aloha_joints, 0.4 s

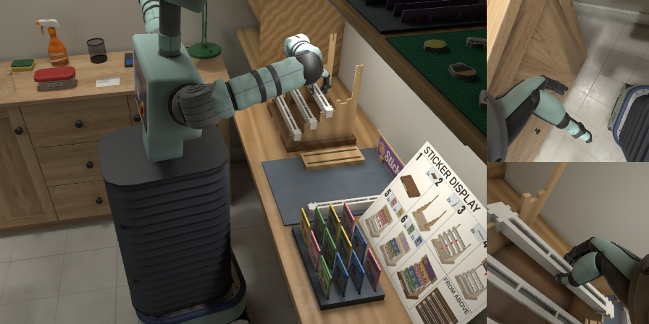R joints 108 27 -91 85 95 -88 122, 547 38 1001, -4 3 -100, 99 -16 -5, 18, tips 12 22 106, 18 52 105, 3 53 105. L joints 27 107 -109 129 6 -28 165, 68 431 751, -24 -52 -82, -34 -74 57, 81, tips 13 10 103, 18 -89 104, 3 -90 105. Torso joints 252. Base. Camera -162 -1284 1844, 24 75 -62, 95 -32 -1
[0.464, 1.867, -1.906, 2.255, 0.106, -0.490, 2.888, 1.00, 0.013, 0.010, 0.103, 0.018, -0.089, 0.104, 0.003, -0.090, 0.105, 1.878, 0.477, -1.596, 1.485, 1.659, -1.539, 2.123, 0.22, 0.012, 0.022, 0.106, 0.018, 0.052, 0.105, 0.003, 0.053, 0.105, 0.252, 0.000, 0.000, 0.000]

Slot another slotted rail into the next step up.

[0.464, 1.867, -1.906, 2.256, 0.108, -0.490, 2.886, 1.00, 0.013, 0.010, 0.103, 0.018, -0.089, 0.104, 0.003, -0.090, 0.105, 1.878, 0.477, -1.597, 1.487, 1.657, -1.538, 2.126, 0.26, 0.012, 0.021, 0.106, 0.018, 0.053, 0.105, 0.003, 0.054, 0.105, 0.252, 0.000, 0.000, 0.000]
